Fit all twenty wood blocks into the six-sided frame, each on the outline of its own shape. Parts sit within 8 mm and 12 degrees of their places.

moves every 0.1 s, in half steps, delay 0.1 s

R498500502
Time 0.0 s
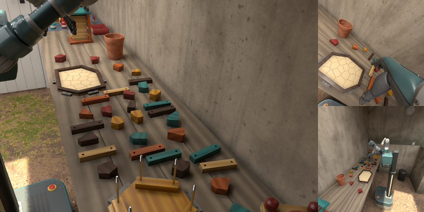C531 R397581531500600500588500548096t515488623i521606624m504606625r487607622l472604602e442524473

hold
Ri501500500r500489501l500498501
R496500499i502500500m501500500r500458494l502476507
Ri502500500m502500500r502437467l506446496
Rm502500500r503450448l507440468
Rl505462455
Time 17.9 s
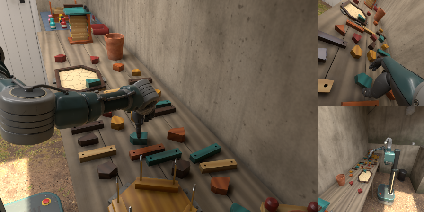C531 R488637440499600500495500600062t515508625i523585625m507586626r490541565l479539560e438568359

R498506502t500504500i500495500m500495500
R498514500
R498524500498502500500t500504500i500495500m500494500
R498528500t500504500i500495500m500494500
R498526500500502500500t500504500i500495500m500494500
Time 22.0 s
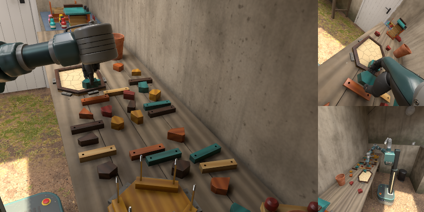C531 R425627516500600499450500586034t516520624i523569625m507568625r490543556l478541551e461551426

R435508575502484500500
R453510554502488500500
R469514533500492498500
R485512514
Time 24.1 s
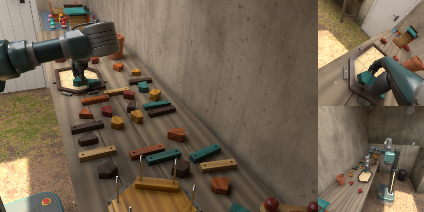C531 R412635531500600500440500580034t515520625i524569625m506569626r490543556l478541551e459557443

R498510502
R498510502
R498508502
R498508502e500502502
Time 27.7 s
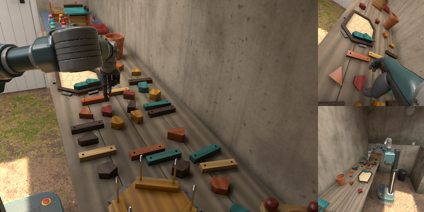C531 R457628481501599484497516599059t515509625i524583625m506583625r490541566l479539560e455549388

R586496402489534492500e469536417
R588494402490534490500e467536425
R588496402488532490500e469530437
R588498402490532490500e469520447
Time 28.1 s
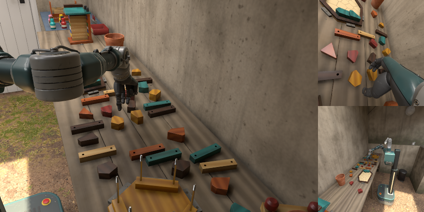C531 R473628462502597477520522596059t515509625i524583625m506583625r490541566l479539560e449555375

R588498402490532488500e472524456
R588498402490534488500e473530458
R588498402490532488500e478526467
R588500402490532486500e482518476
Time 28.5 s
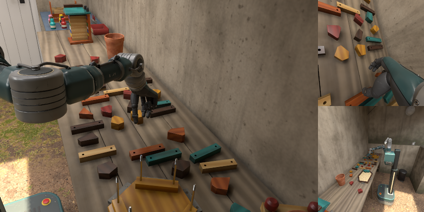C531 R494628438503595469546526585059t515509625i524583625m506583625r490541566l479539560e442561363

R586502402490532486500e487512483
R585502404490532486500e490506488
R586502402489532484500e493504493
R587502404489530482500e500504500
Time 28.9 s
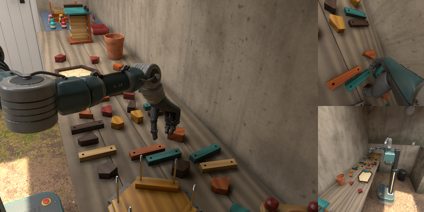C531 R513629417504592461567526569059t515509625i524583625m506583625r490541566l479539560e439563360

R587502404491530482500e505504505
R587502404491530482500e512512510
R587504404491530482500
R587506404491530482500
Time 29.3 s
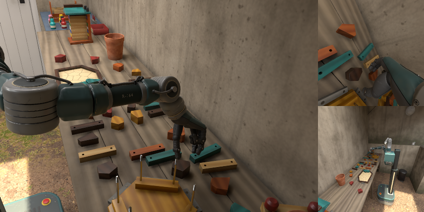C531 R532630396505589455584521551059t515509625i524583625m506583625r490541566l479539560e441565362

R587506404492530480500
R587506406492528480500
R586504408492528478500e539508552
R579506417492528478500e543514561
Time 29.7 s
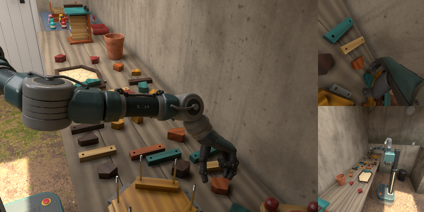C531 R550632374505585448595512530059t515509625i524583625m506583625r490541566l479539560e448566370

R569506427493524480500e544524567
R548514450495518485500
R530518473496512487500
R512518492
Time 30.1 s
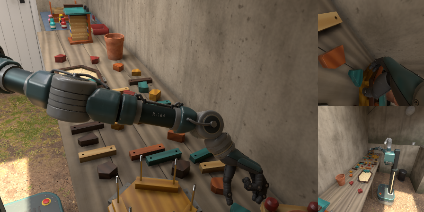C531 R561634362506583444599504516059t515509625i524583625m506583625r490541566l479539560e453570379

R502514500
R495508503500500498500
hold
hold
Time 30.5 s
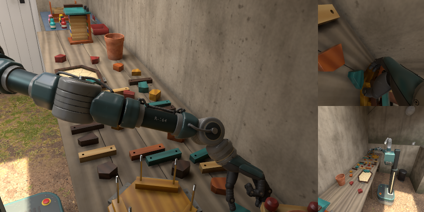C531 R562637361507583444599501515059t515509625i524583625m506583625r490541566l479539560e455573382

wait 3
R493496505
R491494504
hold
hold
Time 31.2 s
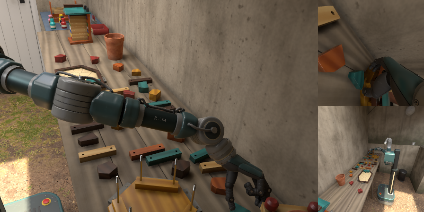C531 R562637362507583444599501515059t515509625i524583625m506583625r490541566l479539560e455572381

hold
R495508503t500501500
R493520505
R493530507
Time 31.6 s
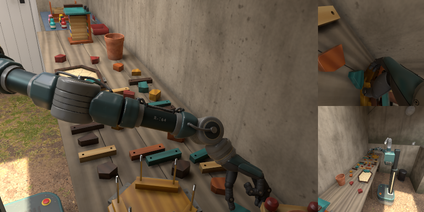C531 R562637362507583444599501515059t515510625i524583625m506583625r490541566l479539560e455573381

R493536505498498500500
R493532505
R493524503500500500500
R494512501
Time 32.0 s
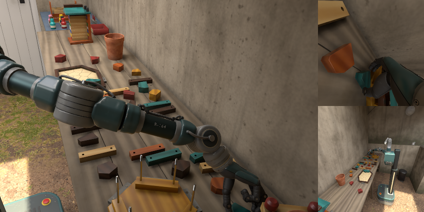C531 R562645363508582444599501516058t515510625i524583625m506583625r490541566l479539560e456577383

hold
hold
hold
Rt500504500i500495500m500495500
hold
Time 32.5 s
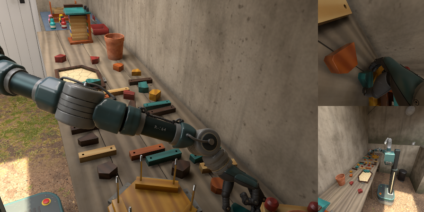C531 R562647362507582444599501515058t515510625i524583625m506583625r490541566l479539560e456578384

Rt500504500i500495500m500495500
Rt499504500i500495500m500495500
Rt499504500i500495500m500495500
Rt500499500i500495500m500495500
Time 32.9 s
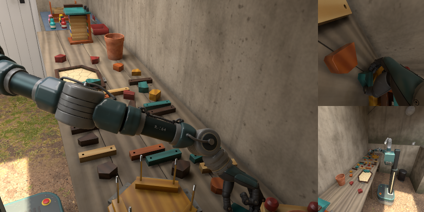C531 R562647362507582444599501515046t515515625i524576625m506576626r490541566l479539560e456578384

Rt500503500i500499500m500499500r500500499
Rt501509499i499499500m500498499r500500498l500501498
Rt501513498i499498499m500498499r500500497l501500497
Ri499496499r500500497l501500497
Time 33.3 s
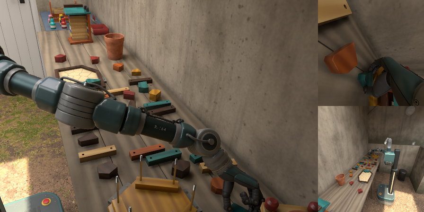C531 R562647362507582444599501515045t515515625i524576626m506576625r490541565l479539559e456578384

Ri500493499m500493498r500500497l501500497
Rr500500497
R493496503r500500497l500500498
Rt500511499m500494499r500500497l500500498
hold
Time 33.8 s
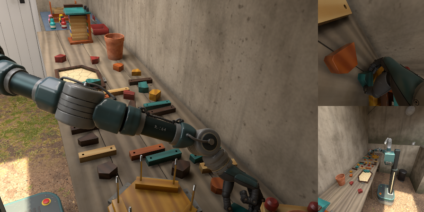C531 R562646362508583444599501515044t515516624i524575625m506575625r490540561l479539555e456578384

R494490501i499495499m500495499r500501497l500501498
R494478501
R491460506500498500500
R483442513r499501498l500501499
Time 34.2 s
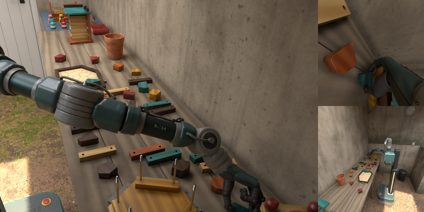C531 R562644363508582444599501516044t515516624i524575625m506575625r490541558l479540552e455575382

R466434528502494502500
R446438547504488503500e463456438
R426452568504484503500e454464432
R413470583505482505500e453480438
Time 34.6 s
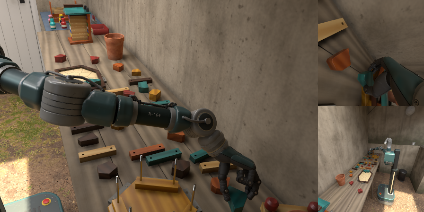C531 R555632370510583446598502522044t515516624i524575625m506575625r490542556l478541551e447566369

R405484592505482505500e457496447
R403492596505482505500e461504456
R402494598506482503500e468506465
R402494598506480503500
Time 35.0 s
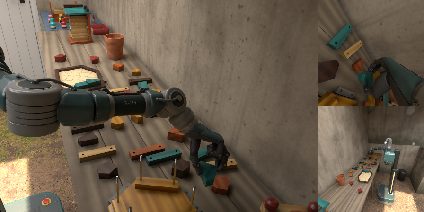C531 R536628390516585451594503535044t515516624i524575625m506575625r490542556l478541551e438566358

R402494598504480503500
R405494596504480503500
R403496596503480505500
R402496598504480503500t502511499r500501499l500501499
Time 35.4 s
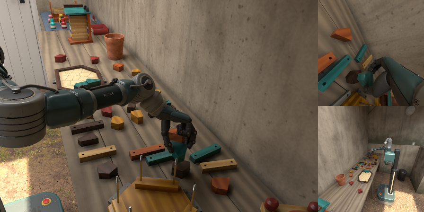C531 R516626410522587456588502548044t515516624i524575625m506575625r490542556l478541551e434568355

R402498598504480503500e510490512
R404498598504480503500
R404498598502482500500
R403500596502482500500
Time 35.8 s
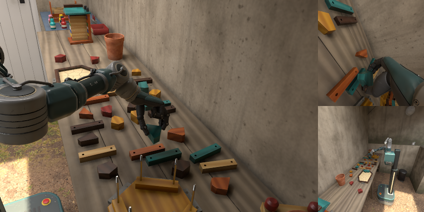C531 R497626431527588462580502560044t516516625i524575625m506575625r490543555l478542551e438565359

R403500596502480500500
R405498596502480500500e545476555
R405500596502480500500e550470570
R404500598500480500500e555472586
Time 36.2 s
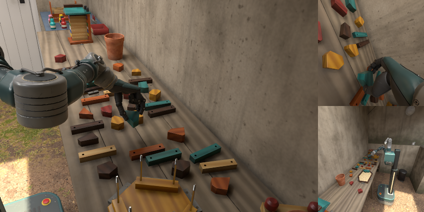C531 R480626448532588466572501570044t516516625i524575625m506575625r490543555l478542551e445562367

R402502598500480500500e556478604
R403502596500480498500e551482619
R403502596500480498500e545486629
R403504596500480498500e535494641
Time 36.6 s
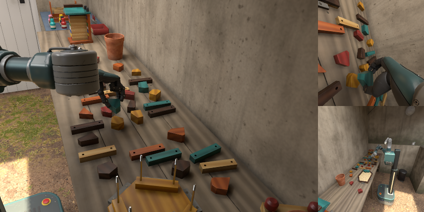C531 R458626471538588472559499581044t516516625i524575625m506575625r490543555l478542551e459556397

R403504596500480498500e521496650
R403504596498480498500e508500652
R403504596499480496500e494504653
R403506596499480496500e480508649
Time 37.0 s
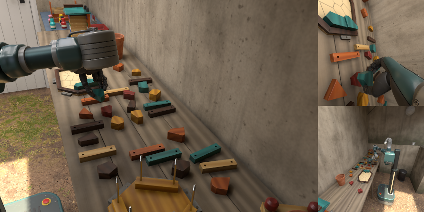C531 R438627492544587478547499588044t516516625i524575625m506575625r490543555l478542551e461556430

R403506596499480496500e465510644
R403506594499482496500t500511499e457512632
R403506594499482496500e446516622
R403506594499480496500e447546608
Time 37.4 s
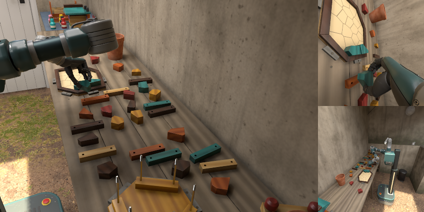C531 R419628512549585483534499594044t516516625i524575625m506575625r490543555l478542551e452559460

R408508589497480495500e453580589
R418510580497482495500
R437514563498484498500
R457516543498488498500e475590524
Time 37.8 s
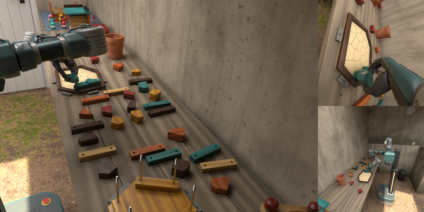C531 R401630531554583488521500598044t515516625i524575625m506575625r490543555l478542551e441570477

R478520520e489604504
R493520505500498500500e497566495
R498510500e499524496
R498506498
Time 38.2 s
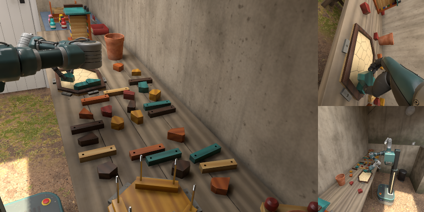C531 R397633535555583490517501598044t515516625i524575625m506575625r490543555l478542551e439584478

hold
hold
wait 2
R501502496
R503502496
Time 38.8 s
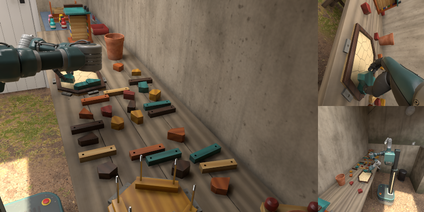C531 R397634535555583490517501599044t515516625i524575625m506575625r490543555l478542551e439585477

hold
R498500498
hold
hold
R498504500500502502500e498514498
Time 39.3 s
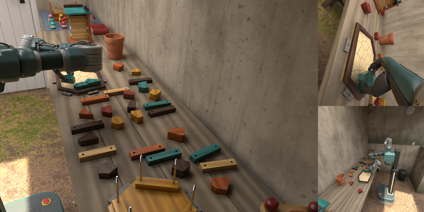C531 R397634534555583490517501599044t515516625i524575625m506575625r490543555l478542551e440586477

R498510502500504502500e499526496
R498514502e497530495
R498516500e500532492
R500518498e500532490
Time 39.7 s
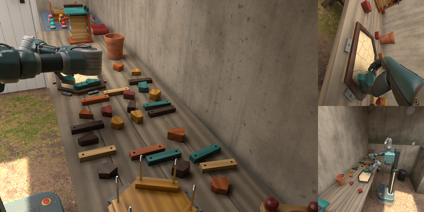C531 R397636535554584489519501598044t515516625i524575625m506575625r490543555l478542551e439590476

R500518498e502526490
R500514500502500500500e500522492
R498514500e498526491
R498514500500500500500e498526491
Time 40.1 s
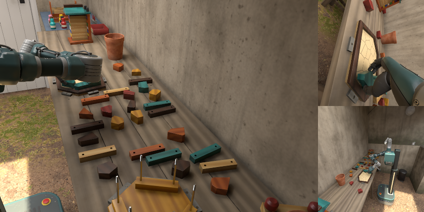C531 R397640535553584490519500598044t515516625i524575625m506575625r490543555l478542551e439597474

R498512500e498526491
R498512500e496526491
R498510498e498522491
R498506498e499514494
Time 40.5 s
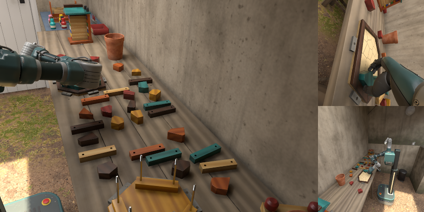C531 R397643535553584489519501598044t515516625i524575625m506575625r490543555l478542551e438602473

hold
hold
Rt501508499i499495500m500496499e498508498
R498500500500502500500t500503500i500498500m500499500
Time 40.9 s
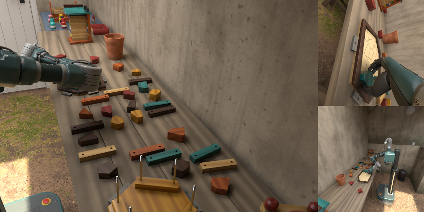C531 R397643535553584489519501598044t515516625i524575625m506575625r490543555l478542551e437603472

Rt500499500i500501500m500501500e496512497
Rt500499500i500501500m500501500
R500498500t500498500i500502500m500502500
R500496500t500498500i500503500m500502500
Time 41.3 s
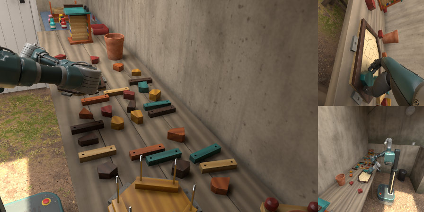C531 R397643535553584489520501598047t515514625i524577625m506576626r490543555l478542551e437605472

R498486500t500497500i500504500m500504500
R498474498500498500500i500502500r500499502l500499501
R498460498t500499500r500498506l501497503
R498452498t500501500i499500500r500499505l500499504
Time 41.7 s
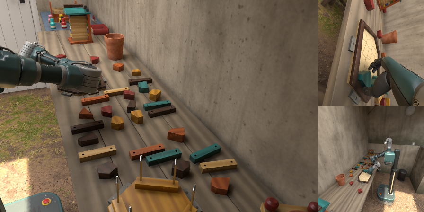C531 R397640535553584489519501598053t515512625i524580625m506580626r490542556l478542551e437604473

R498456498r500499503l501499503
R498470500r500499505l501499506
R498484500
Rr500500504
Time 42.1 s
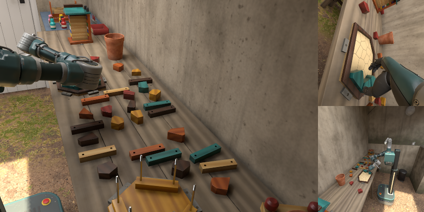C531 R398632535553584489519501598053t515513625i524580625m506581626r490540563l479539557e438600474

hold
hold
B500502500
B499509500
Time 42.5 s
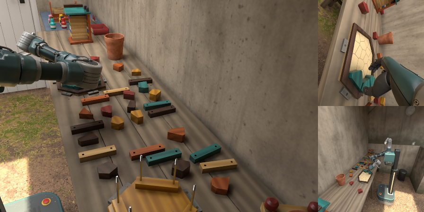C531 R398631535553584489519501598053t515513625i524580625m506581626r490540566l479539559e437600474

B498518500
B497528500
B496537500
B495545500
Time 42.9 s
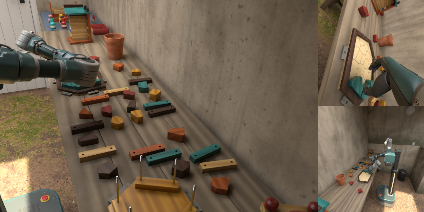C531 R392631543553584489519501598053t515513625i524580625m506581626r490540566l479539559e431600483

B494551500
R498500500 B494555500
B493559500
B493561500
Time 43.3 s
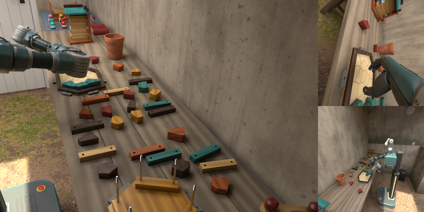C531 R378631562553584489519501598053t515513625i524580625m506581626r490540566l479539559e418600502

B493563500
B493562500
B493560500
B494556500
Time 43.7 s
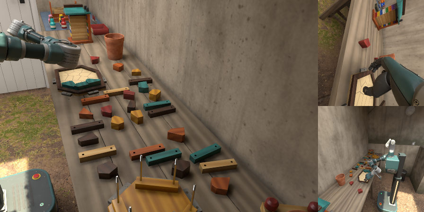C531 R363632584553584489519501598053t515513625i524580625m506581626r490540566l479539559e403600523

B495552499
B495545499
B495538500
B496530501
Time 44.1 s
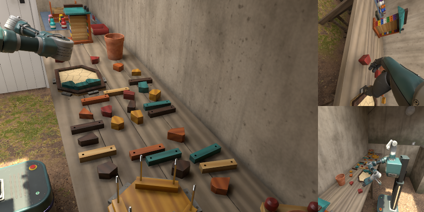C531 R352632601553584489519501598053t515513625i524580625m506581626r490540566l479539559e392600540

B498521500
B499512500
hold
hold
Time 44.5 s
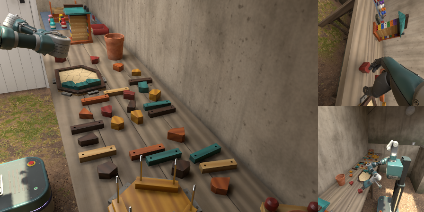C531 R348632606553584489519501598053t515513625i524580625m506581626r490540566l479539559e388600545

hold
hold
hold
R502500500502502500500t500498500i500503500m500502500
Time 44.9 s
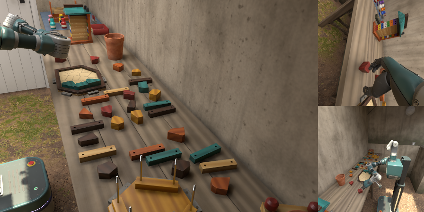C531 R348631605553584489519501598053t515513625i524580625m506581626r490540566l479539559e388600545

R510500502506506501500t500492500i500508500m500508500
R526500505511518504500t500491500i500509500m500509500
R545498510519528508500
R564496516522536512500e522506472
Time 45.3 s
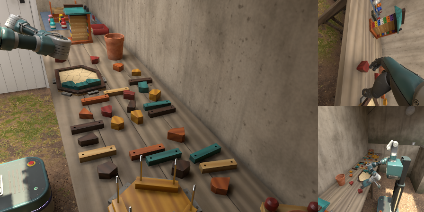C531 R354632607549586490531494595070t515505625i524589625m506589626r490540566l479539559e390602542

R580496519526542515500e532484469
R587494523527548517500e538462472
R591494523525548519500e535454476
R591494523523548519500e524474478
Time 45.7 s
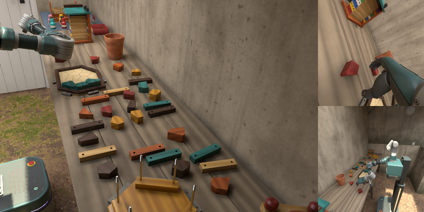C531 R371631611535593492561484577071t515503625i524590625m506590626r490540566l479539559e397596537

R590496521521548518500e514498480
R590500521519550520500
R589502523516550521500
R589502523514550521500
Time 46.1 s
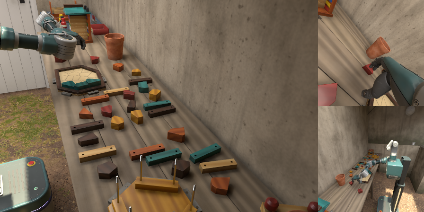C531 R390631616518598495587486548071t515503625i524590625m506590626r490540566l479539559e398598534

R587502523511550518500e492500513
R580506519509548518500e494480521
R568506517507546516500e498462522
R548512513506536511500e498462520
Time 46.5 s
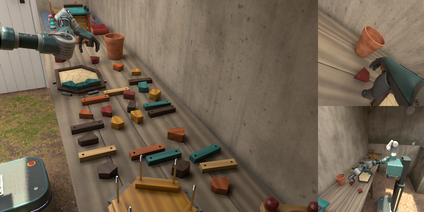C531 R407633621503600498599497513071t515503625i524590625m506590626r490540566l479539559e397594537

R529518508503524507500e497474516
R512518502e499486508
R502514500e499494504
Re500498502
